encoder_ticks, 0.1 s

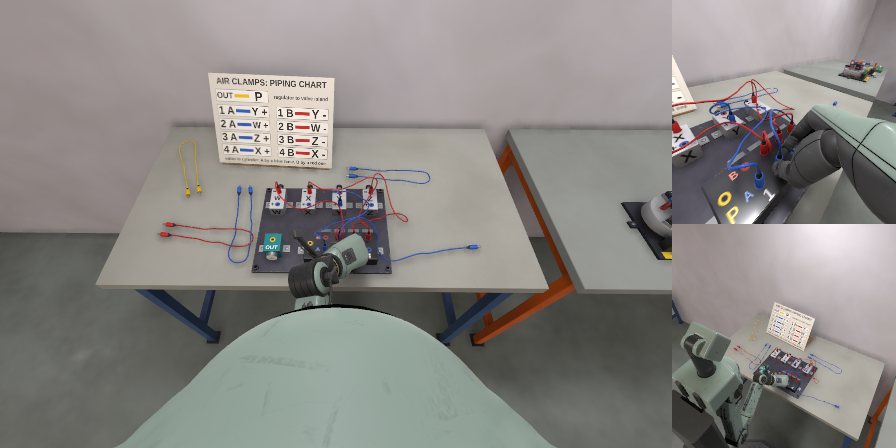R joints -11 -14 126 -33 -76 84, 519 -12 69, 48 17 -86, 41 -91 5, 0, tips 21 44 148, 23 70 150, 8 54 76, -13 52 67. Torso joints 703. Base. Head 0 56. Camera 99 0 811, 56 0 -83, 0 -100 0
1921,1893,3487,1677,1183,3000,0,21,44,148,23,70,150,8,54,76,-13,52,67,703,0,0,2048,2049,2685

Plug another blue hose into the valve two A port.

1919,1899,3490,1678,1166,2993,0,21,45,148,23,69,150,8,54,76,-13,52,67,703,0,0,2048,2049,2685
